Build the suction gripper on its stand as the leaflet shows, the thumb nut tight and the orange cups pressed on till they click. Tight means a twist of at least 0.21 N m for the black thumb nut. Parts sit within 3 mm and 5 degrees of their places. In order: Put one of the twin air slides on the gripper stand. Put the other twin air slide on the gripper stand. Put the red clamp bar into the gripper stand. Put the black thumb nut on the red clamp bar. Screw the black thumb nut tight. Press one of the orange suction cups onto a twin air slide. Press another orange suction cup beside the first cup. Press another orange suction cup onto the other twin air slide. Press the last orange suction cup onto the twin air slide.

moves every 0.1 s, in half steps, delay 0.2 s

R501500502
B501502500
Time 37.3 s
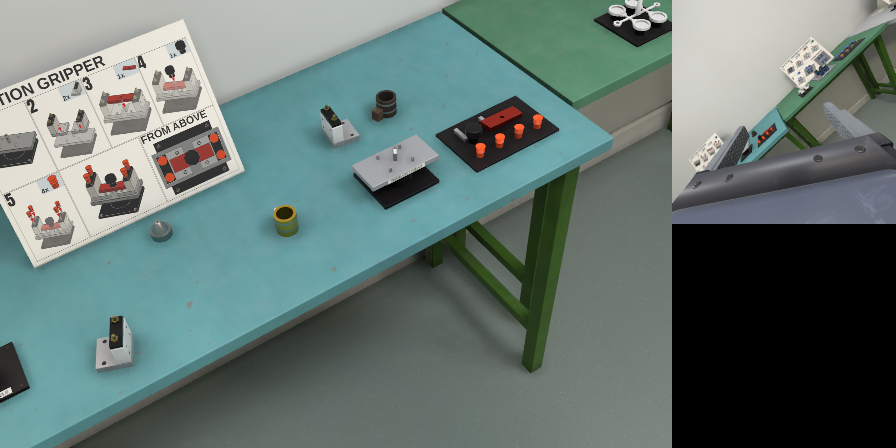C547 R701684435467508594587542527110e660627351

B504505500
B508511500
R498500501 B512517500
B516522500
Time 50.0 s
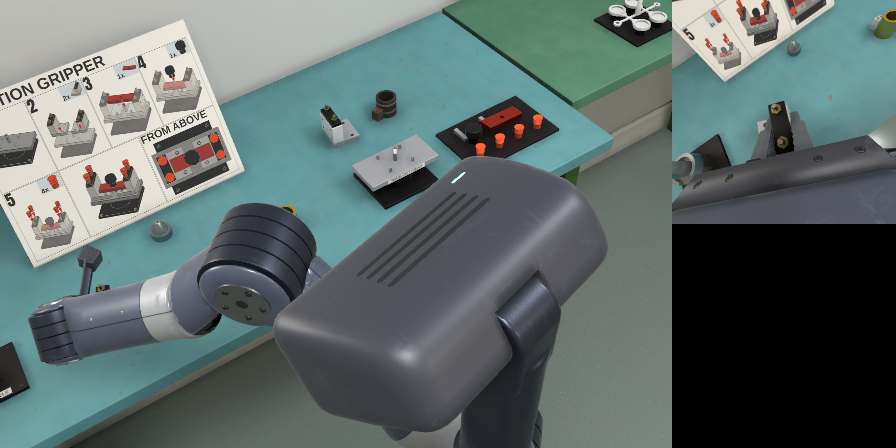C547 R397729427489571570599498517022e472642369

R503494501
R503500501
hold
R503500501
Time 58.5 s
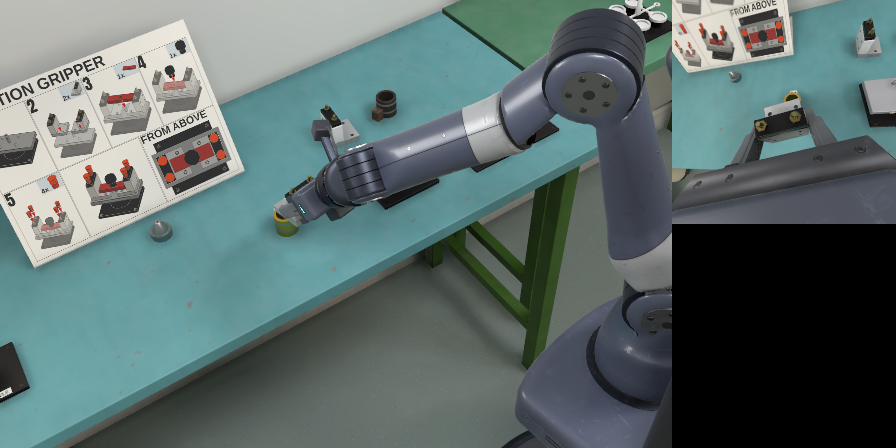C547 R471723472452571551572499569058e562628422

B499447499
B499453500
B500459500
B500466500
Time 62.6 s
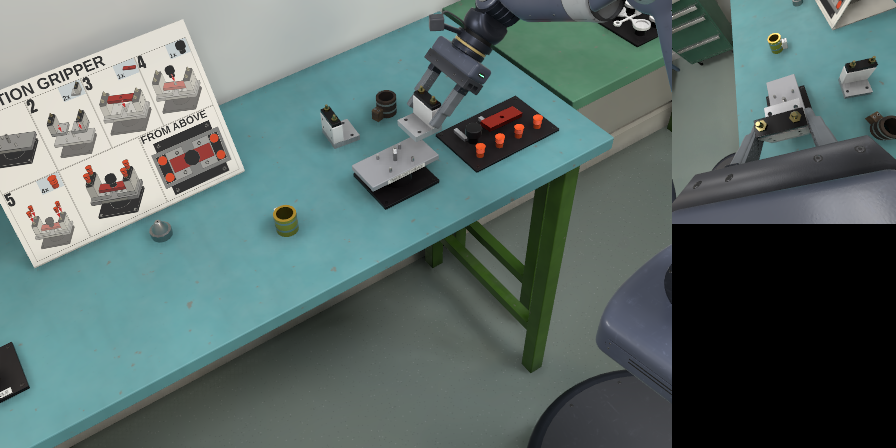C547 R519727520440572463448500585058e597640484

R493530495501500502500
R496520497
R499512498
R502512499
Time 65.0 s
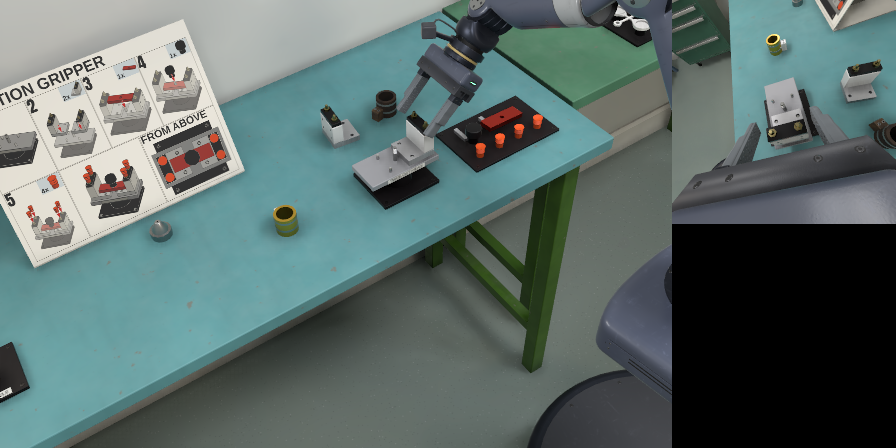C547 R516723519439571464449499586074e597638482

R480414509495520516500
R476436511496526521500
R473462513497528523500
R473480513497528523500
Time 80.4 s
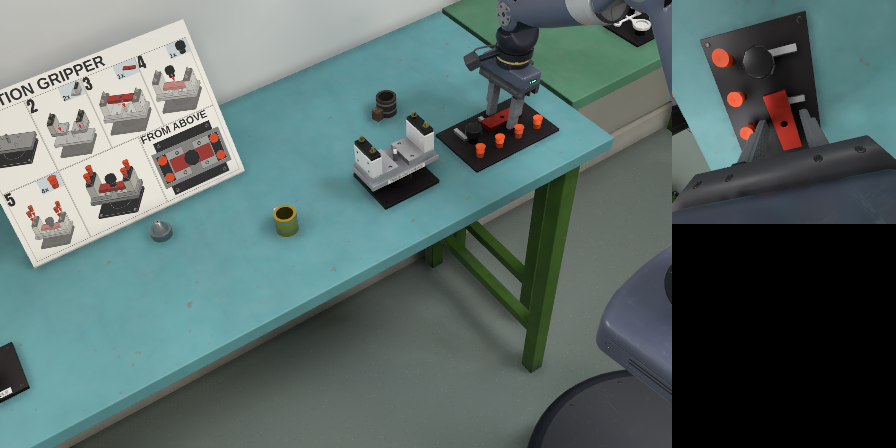C547 R560753547491599493440500580046e600644492

R502500499500500500460
R502498499500500500466
hold
hold
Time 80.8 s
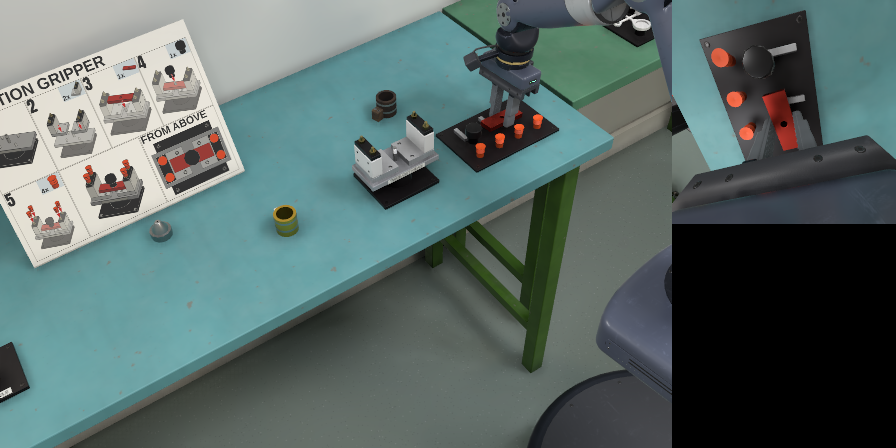C547 R560753547491599493440500580028e600644492

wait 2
R502474499
R499448498
R492426493
R482414485
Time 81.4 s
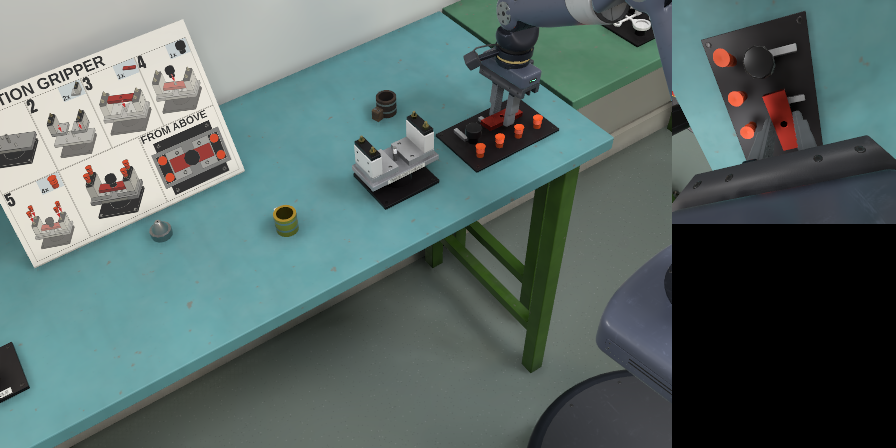C547 R560751547491599493440500580028e600643492

R468416475501500497500
R452426467500500496500
R438444459499500494500
R430460452499502494500
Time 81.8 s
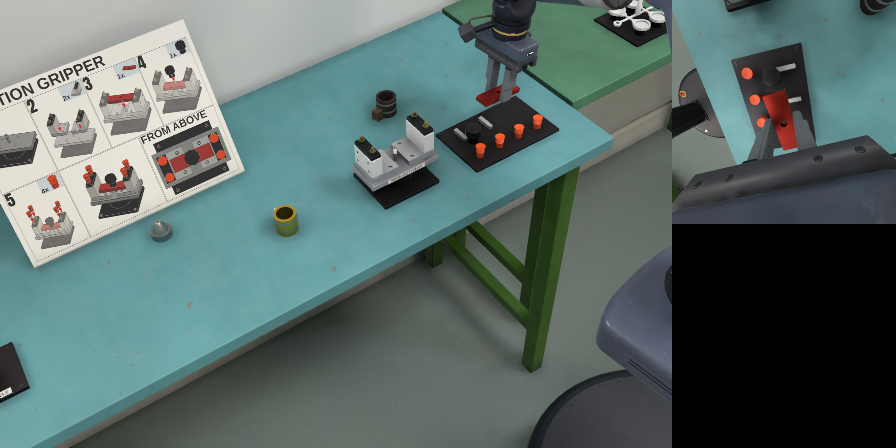C547 R556734544492599494440500580028e602638484

R423470449499502494500
R423476449502502495500
R423480449503502496500
R422478447503504496500
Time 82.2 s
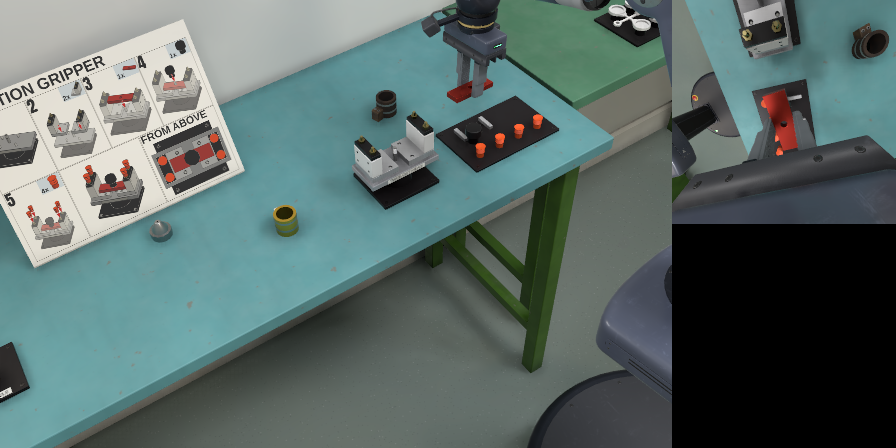C547 R541724534497600493441504581028e596637479

R423478451505506497500
R422480450505504497500
R423488449504504500500
R429498455505506502500
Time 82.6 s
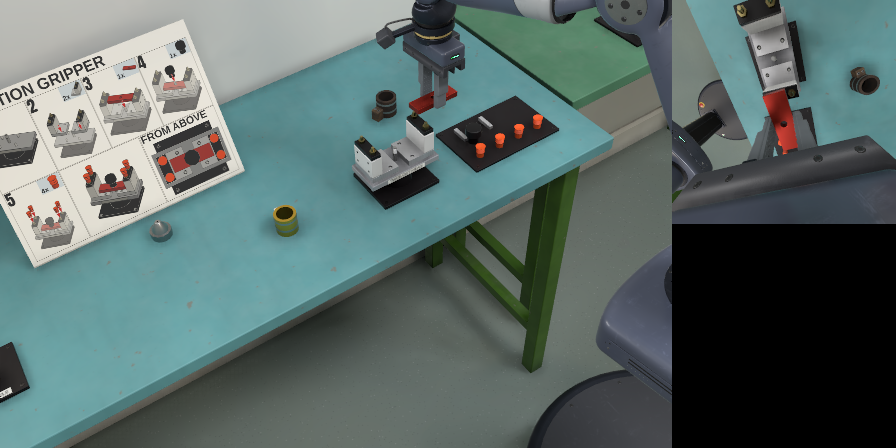C547 R523720523500600496444503583028e587639474

R454518471
R479534487503502501500
R495532496
R501518497
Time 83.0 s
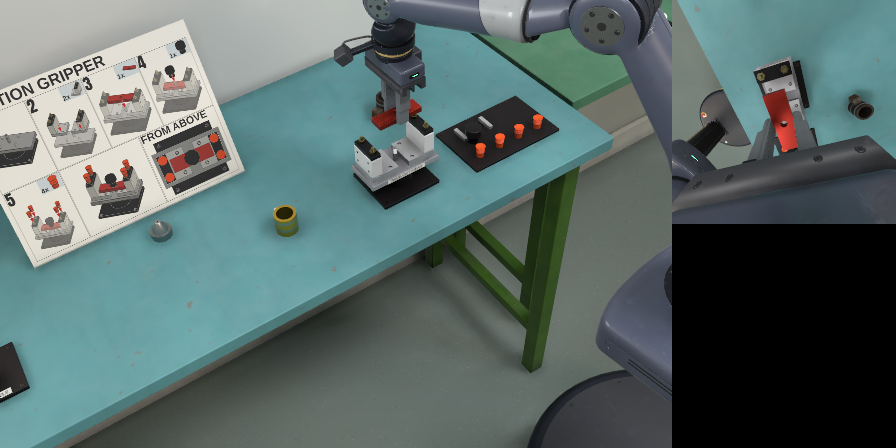C547 R508720513501600500446501584028e579644471

R504506500
R504500500
hold
hold
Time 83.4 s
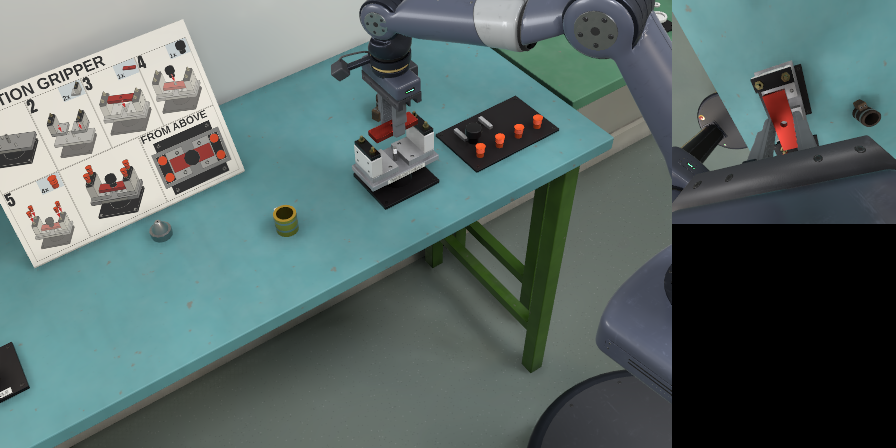C547 R507725513500600501447500585028e577645471

hold
hold
hold
R503498501
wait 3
R504518500
R503536501
R503540501
R502532499
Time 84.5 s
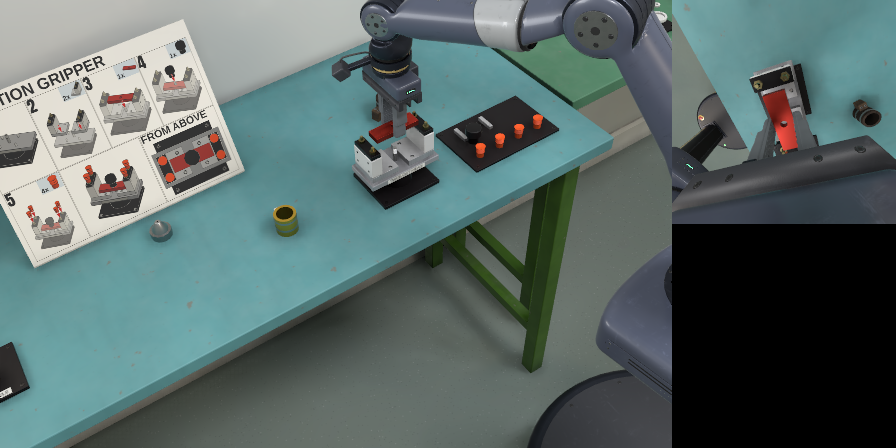C547 R507728513501600500447500585028e577646472

R502522499
R502516499
R504514500
R504512500
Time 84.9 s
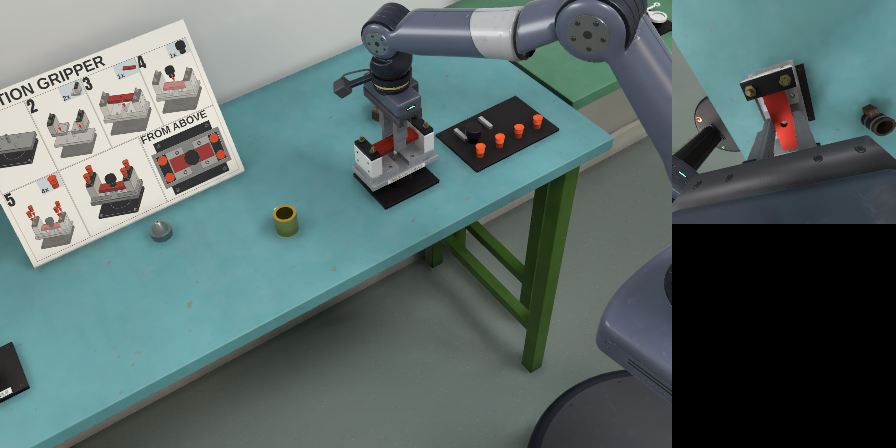C547 R507735513501600500447500585028e576647472

R503510501
R502508499
R502504499
R502504499
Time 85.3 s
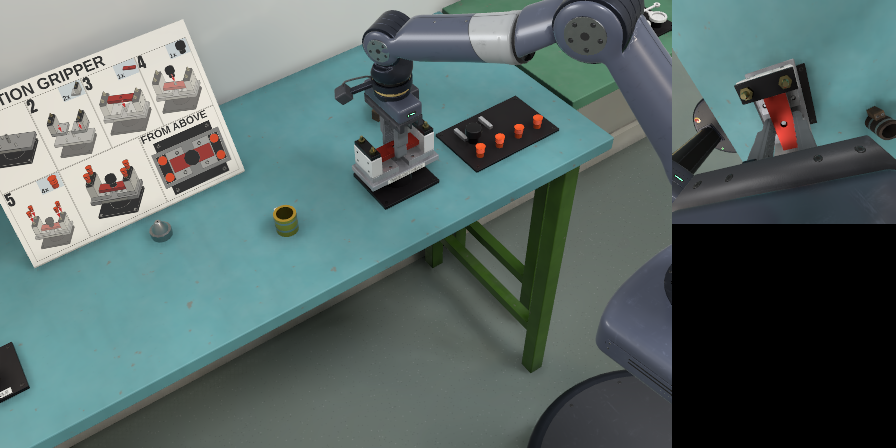C547 R507738513500600500447500585028e575648473

R503506501
R504508500
R504510500
hold
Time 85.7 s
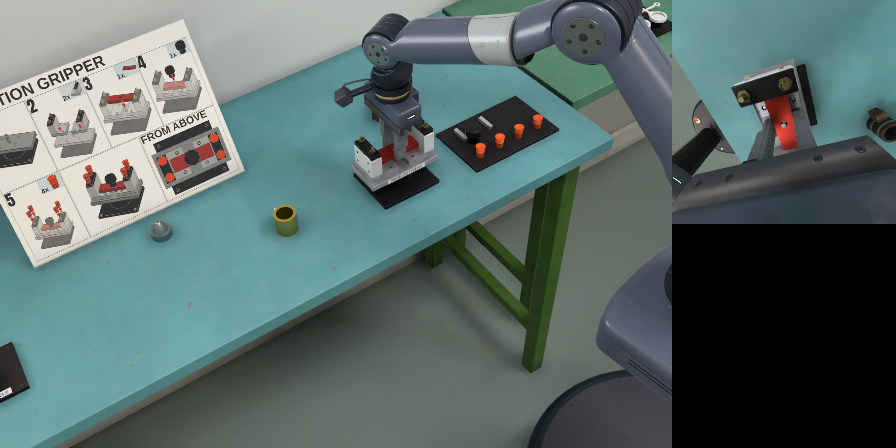C547 R507739513500600501447500585028e575648473

hold
R502498499500500500514
hold
hold
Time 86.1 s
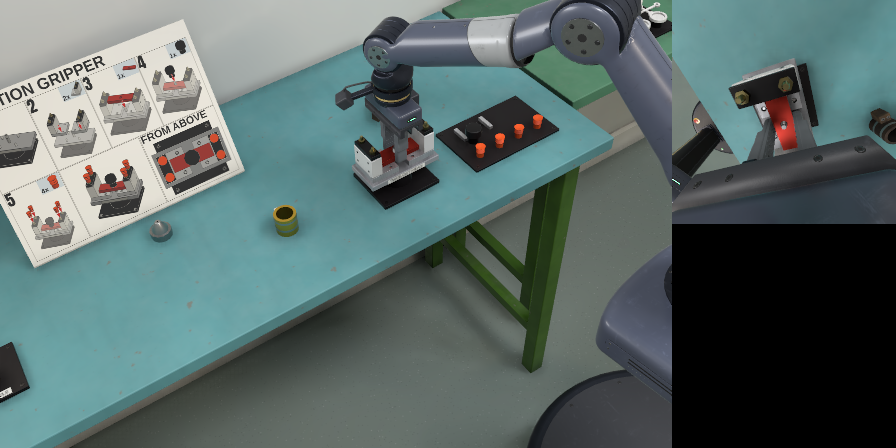C547 R507740513500600500447500585028e574648473

hold
hold
hold
R503472501
R503444501
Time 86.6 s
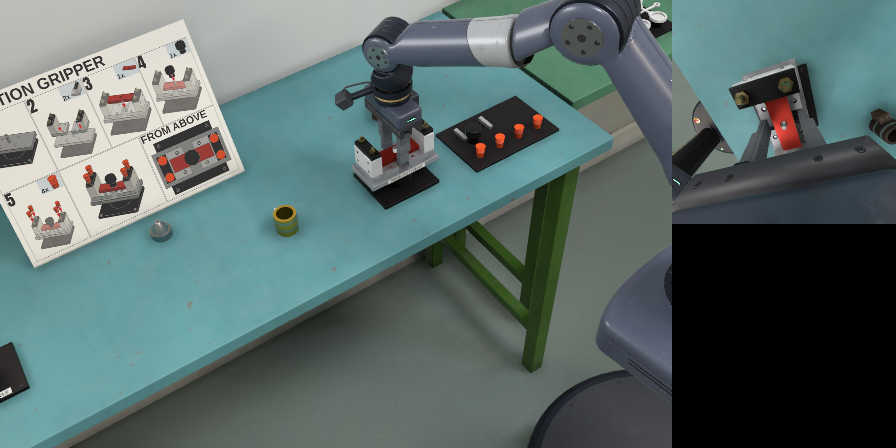C547 R507740513501600500447500585042e574648473

R508418502500494500500
R512406505500486500504
R518424508498476501500
R525452511497468499500
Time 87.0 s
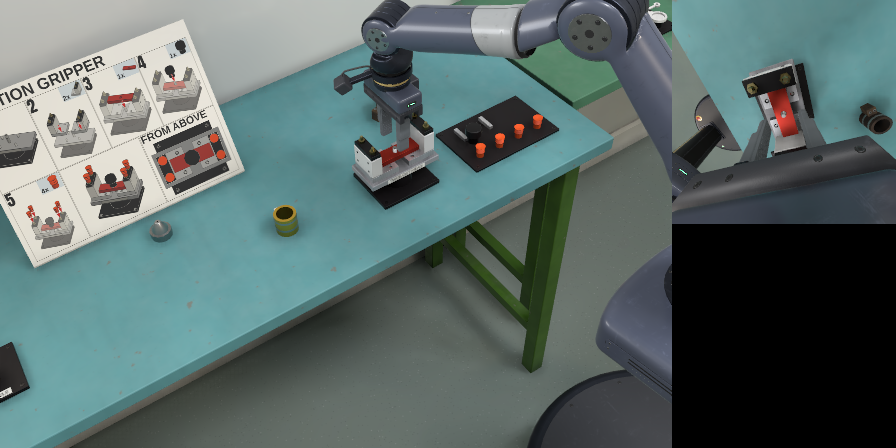C547 R508730513501600500445500584042e577645472

R528476514499464498500
R527494512500464500500
R527500512500464500500
R527498512500464500500
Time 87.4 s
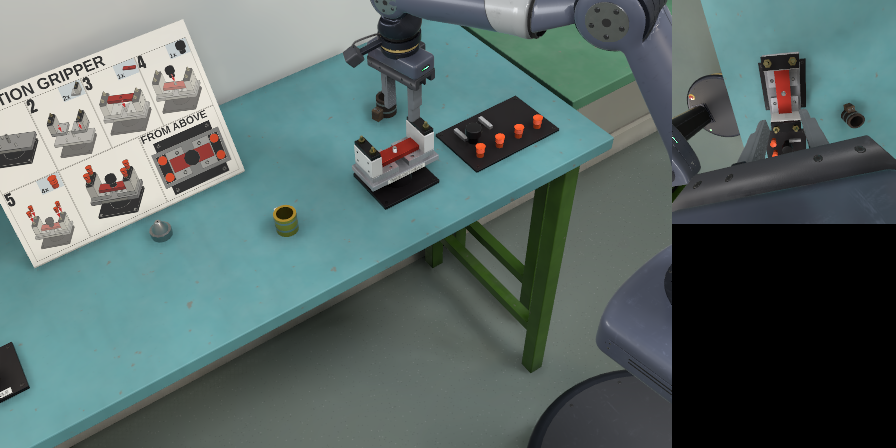C547 R512718516501600500428501569046e581642471

R527500512500464500500
R526500513500464500500
R527500515500464500500
R527498512498464501500
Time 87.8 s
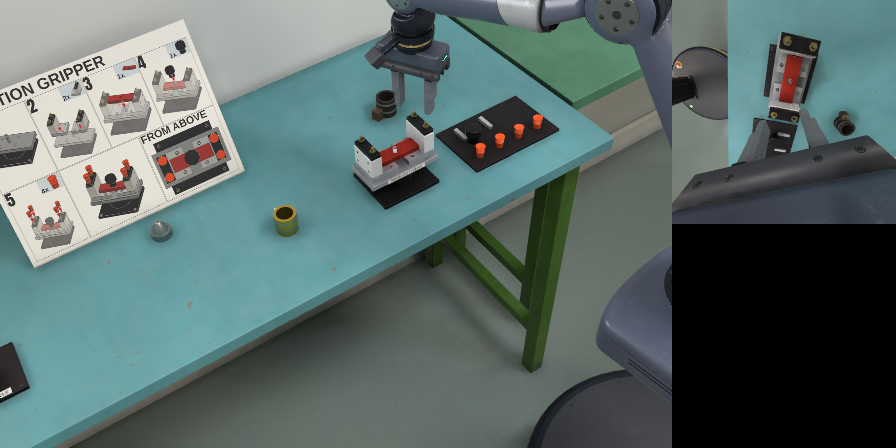C547 R517718519501600500412501547046e585640472

R527498512498464501500
R527500512500466500500
R527500512500464500500
R527500512500464500500
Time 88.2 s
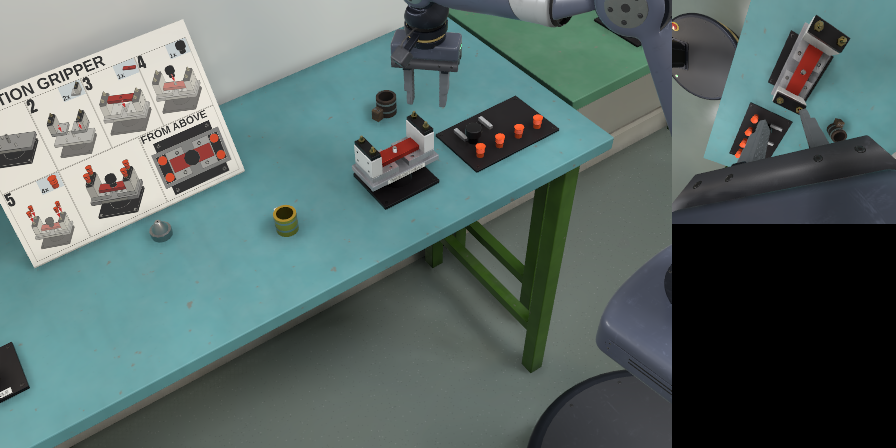C547 R523719522501600499402501520046e588638473

R527498515500464500500
R526498513500464500500
R527500512500464500500
R527500512500464500500
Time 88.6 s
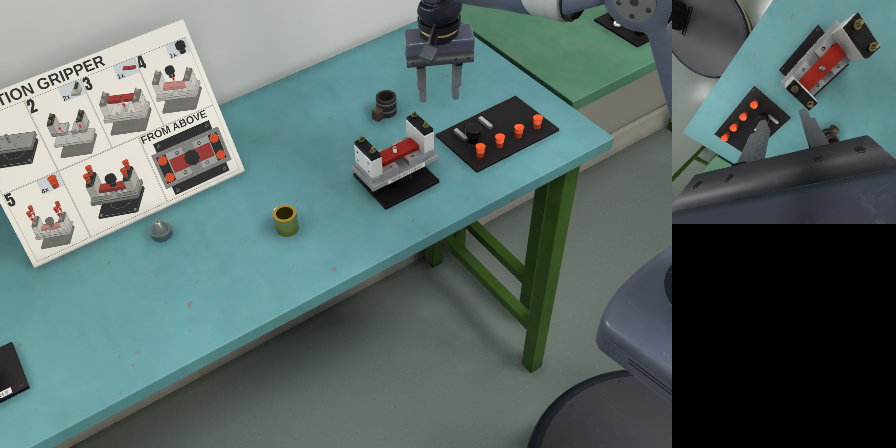C547 R529719525501600499401501489046e591637473

R527500512501464502500
R526500513501464502500
R526498513500464500500
R527500512500466500500
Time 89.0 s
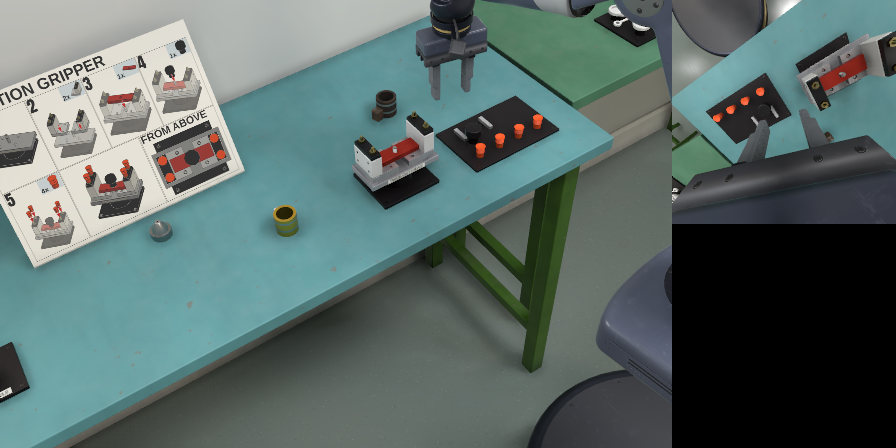C547 R535719528501600500408500462046e594635474

R527500512500466500500
R526500513501464502500
R526512513501464502500
R527530512500466500500
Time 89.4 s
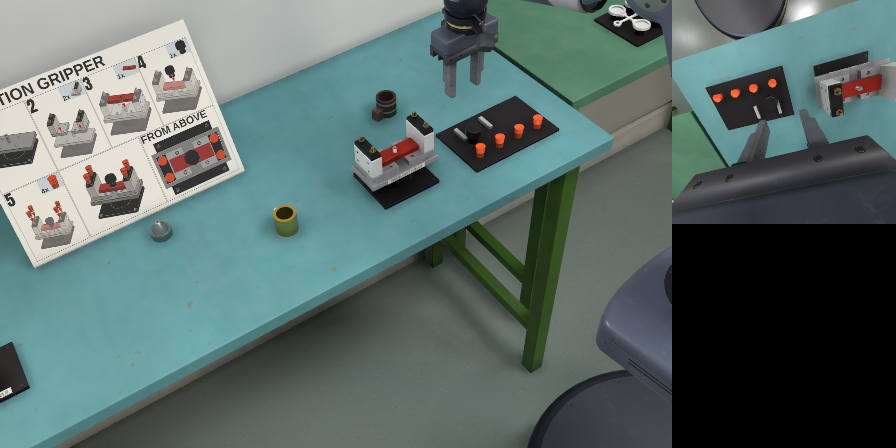C547 R539719531501600499419500441046e596635474

R521556509500472500500
R513574507500482500500
R509572504500492500500
R505562502
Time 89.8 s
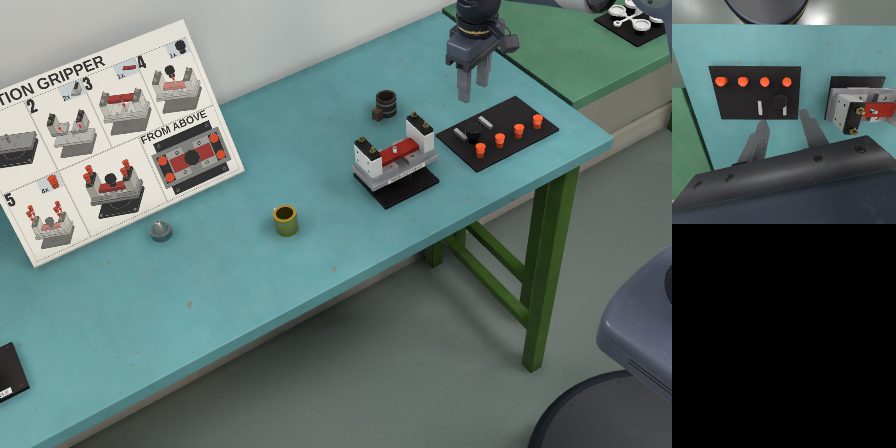C547 R544726533500600500437500423046e597635476

R502540499
R502522499
R502508499
hold
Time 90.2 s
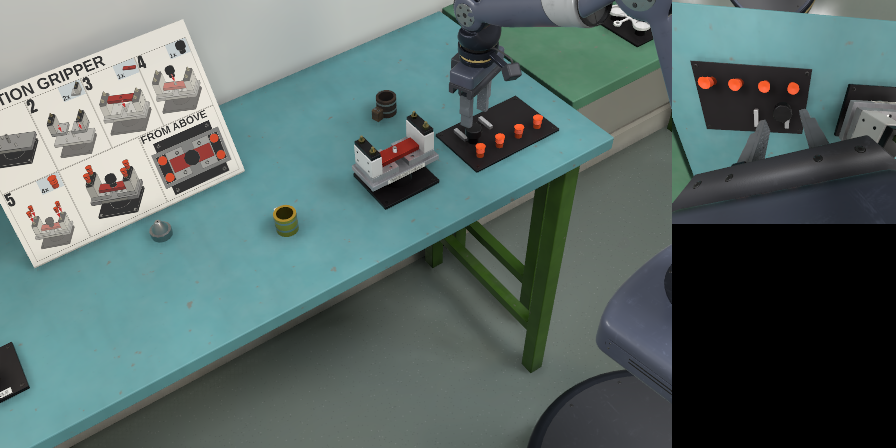C547 R545741534500600499440500420046e594639480

hold
hold
R501518502
R503538505501504502500
R503544505
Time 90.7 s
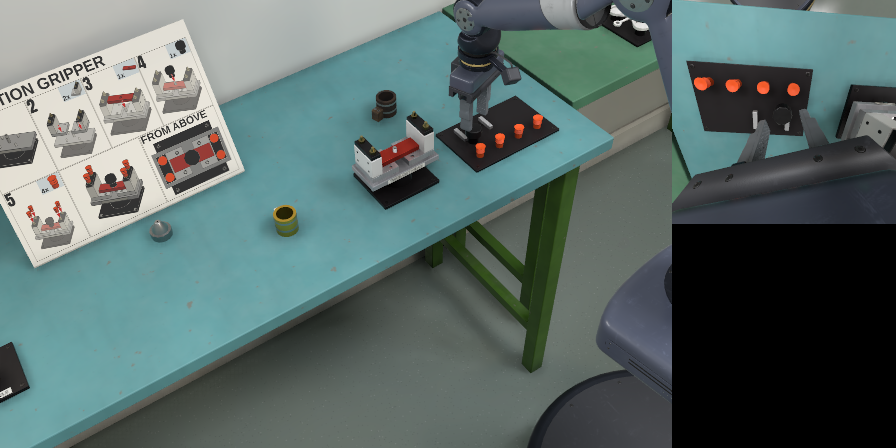C547 R545741534500600500440500420046e594639480

R503534501
R502518499
R502504499
hold
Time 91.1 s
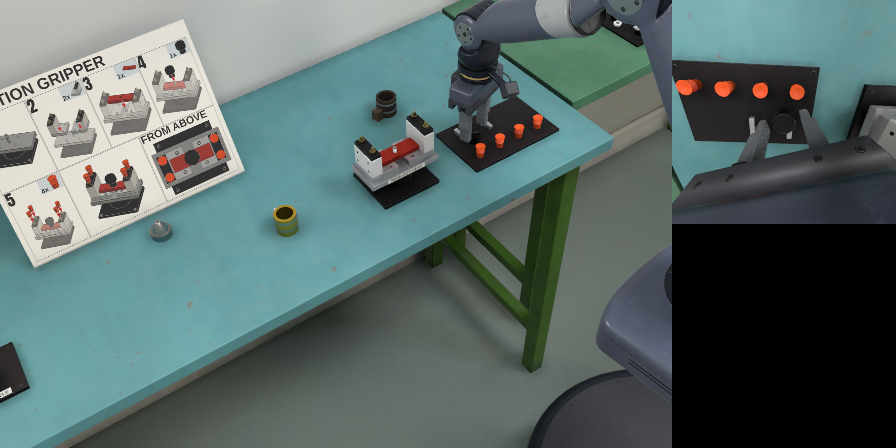C547 R545750535500600500438500421046e592642483

R502498499500500500460
R502498499500500500460
R502498499500500500460
R502498499500500500467
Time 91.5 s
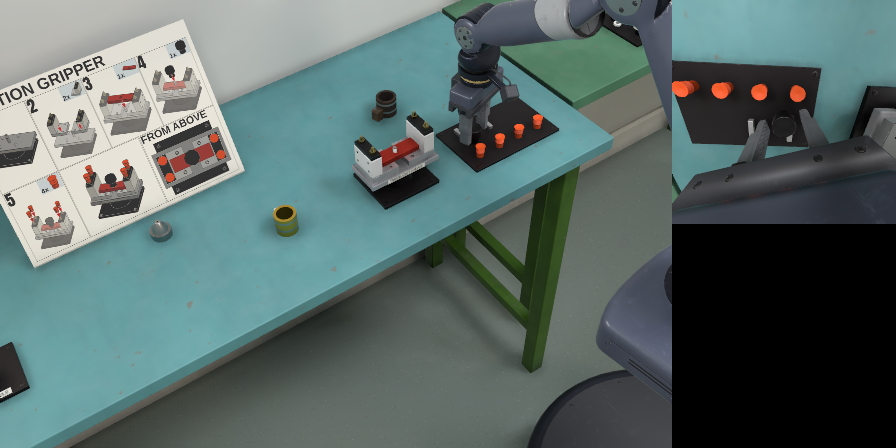C547 R546751535500600500438500421042e592642484

hold
hold
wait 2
R502472499
R499444498
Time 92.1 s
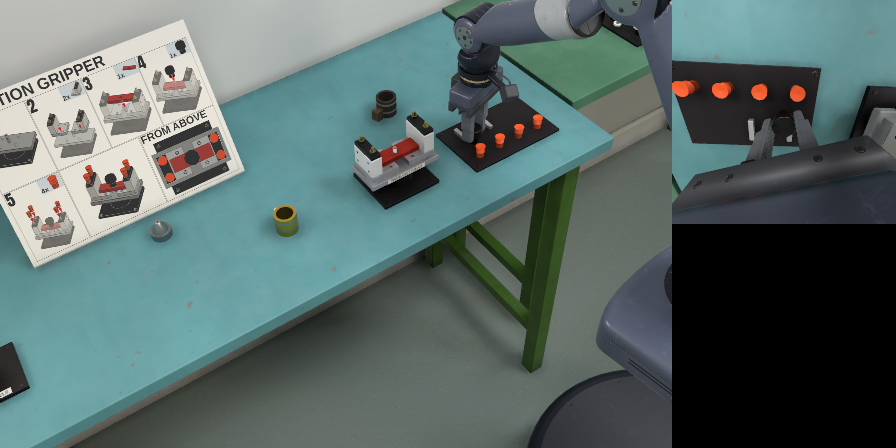C547 R546750535500600500438500421030e592642484

R495418496500494500500
R491408491500488500500
R483414486500478500500
R474436482499468498500
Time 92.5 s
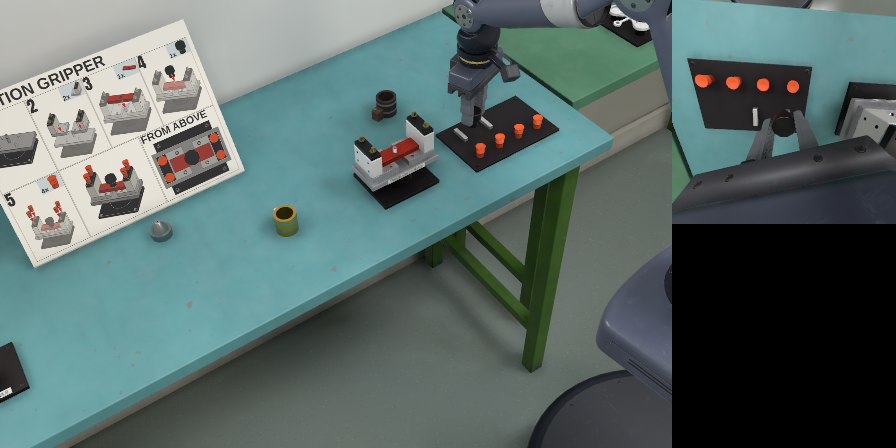C547 R544737534500600500441500420030e594639480

R470460483499464498500
R469478481500464500500
R469484481500464500500
R469484481498464501500
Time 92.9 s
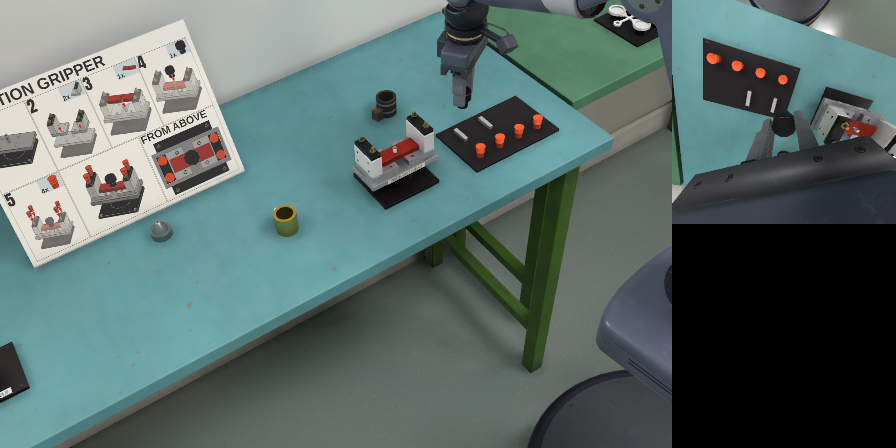C547 R538725531501600500461500408030e595636476

R469486481498464501500
R469486481500464500500
R469486481500464500500
R469484481500464500500
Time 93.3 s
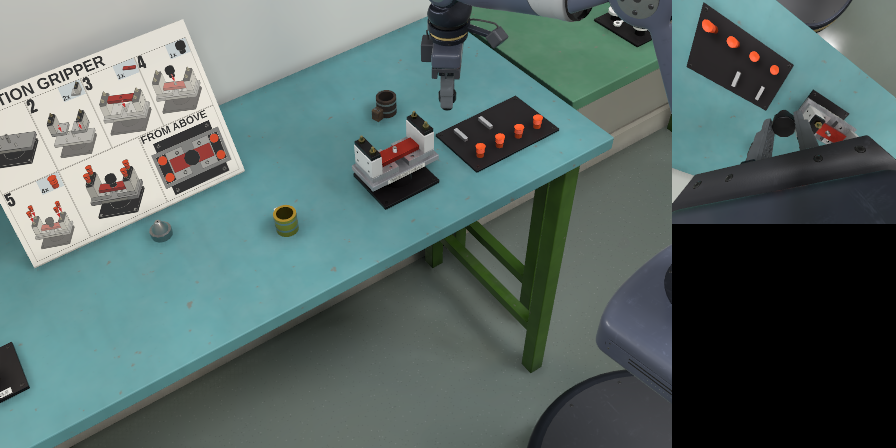C547 R531722527501600499488499401030e592637474

R470484480500464500500
R468484479500464500500
R469484481498464501500
R469486481499464503500
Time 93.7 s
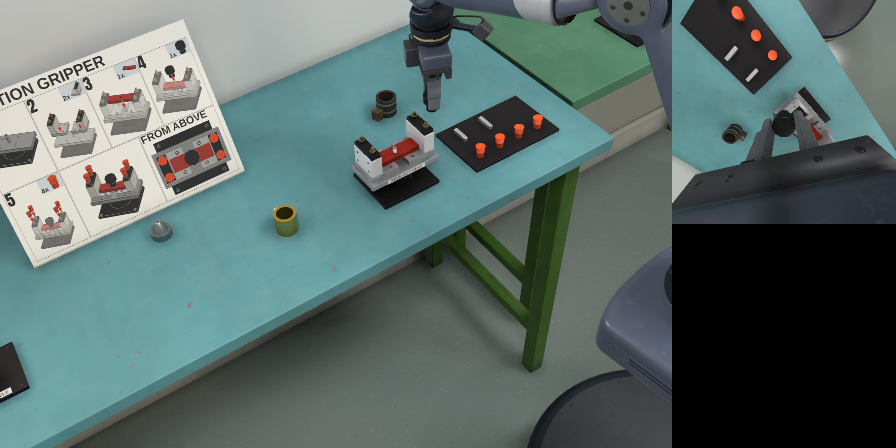C547 R523719522501600500520499402030e587639472

R469484481501464502500
R469484481500464500500
R469484481500464500500
R469488481501464502500
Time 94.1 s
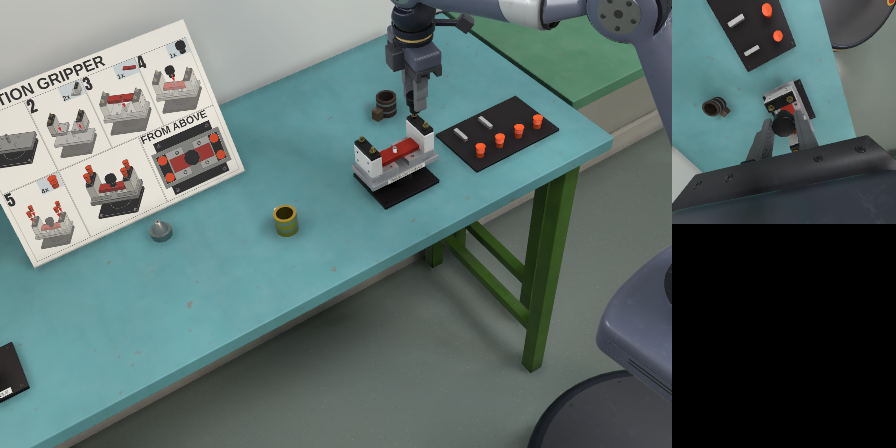C547 R515715518501600500546499411030e583640471

R470508480501466502500
R475530484501470502500
R483546491501480502500
R495552496
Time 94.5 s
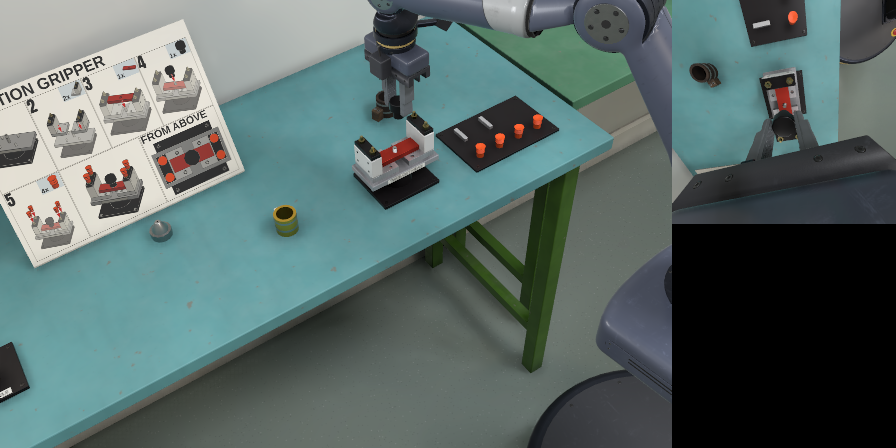C547 R508718514501600500567500426030e579643470

R501540497498498501500
R502522499
hold
hold
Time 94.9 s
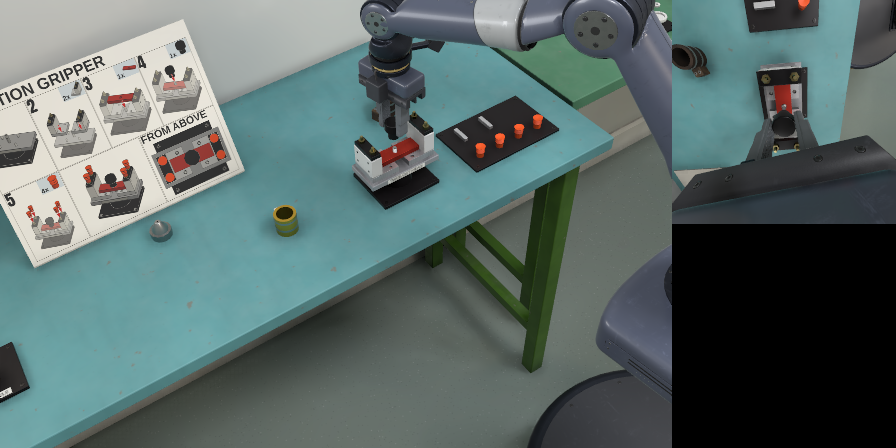C547 R507726513500600500570500429030e578645471

hold
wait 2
R504512500
R504526500
R503524501
